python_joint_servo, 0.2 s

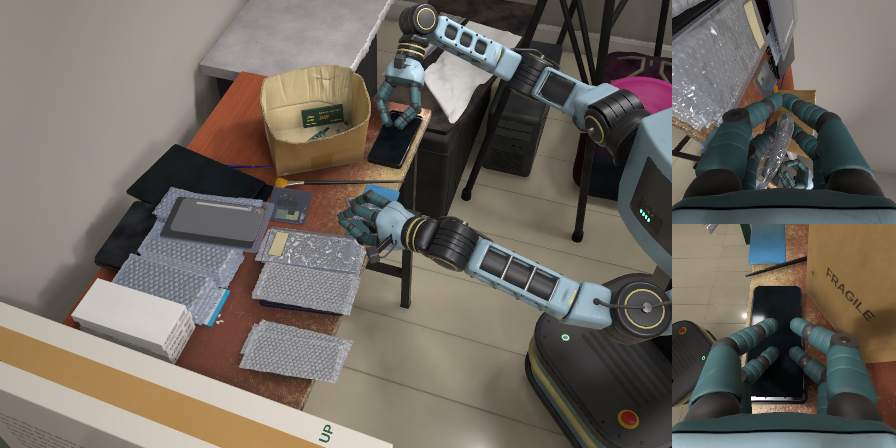R joints -9 69 47 87 108 -96 40, 431 -501 38, 54 54 -65, 71 -71 0, 12, tips 18 -14 131, 19 14 131, -19 14 131, -19 -13 131. L joints 88 -13 -66 39 -87 32 -30, 646 -248 103, 45 -85 -28, 3 -29 96, 0, tips 19 4 132, 19 -7 133, -19 -7 133, -19 9 132. Torso joints 367. Camera 990 575 1127, -23 -61 -76, -91 41 -5
right.servo_j([-0.165, 1.211, 0.826, 1.524, 1.884, -1.671, 0.693])
right.gripper.move(0.012)
right.move_thumb(0.018, -0.014, 0.131)
right.move_index(0.019, 0.014, 0.131)
right.move_middle(-0.019, 0.014, 0.131)
right.move_ring(-0.019, -0.013, 0.131)
left.servo_j([1.528, -0.224, -1.157, 0.688, -1.513, 0.555, -0.531])
left.gripper.move(0.000)
left.move_thumb(0.019, 0.004, 0.132)
left.move_index(0.019, -0.007, 0.133)
left.move_middle(-0.019, -0.007, 0.133)
left.move_ring(-0.019, 0.009, 0.132)
torso.move(0.367)

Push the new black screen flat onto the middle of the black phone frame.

right.servo_j([-0.154, 1.224, 0.833, 1.514, 1.898, -1.682, 0.703])
right.move_middle(-0.019, 0.015, 0.131)
right.move_ring(-0.019, -0.015, 0.131)
left.servo_j([1.529, -0.223, -1.157, 0.689, -1.513, 0.555, -0.530])
left.move_thumb(0.019, -0.010, 0.125)
left.move_index(0.019, 0.015, 0.121)
left.move_middle(-0.019, 0.015, 0.121)
left.move_ring(-0.019, -0.012, 0.122)
